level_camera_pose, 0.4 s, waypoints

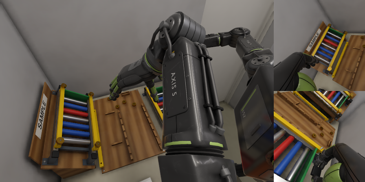R 143 643 770, 0 100 0, -95 0 -30, 19, tips 14 30 124, 24 63 125, 7 64 125, -10 42 56, -22 41 51. L -22 322 314, 0 100 0, 95 0 -31, 96, tips 15 12 123, 21 -106 124, 4 -106 125, -13 -107 122, -28 -104 102. Base. Camera 782, -5 70 72, 100 6 0
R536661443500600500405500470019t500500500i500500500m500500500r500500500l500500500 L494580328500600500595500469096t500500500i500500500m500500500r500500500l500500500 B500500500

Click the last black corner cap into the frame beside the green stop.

R543675455500600499404500471004t502522492i498488496m499490496l501499500
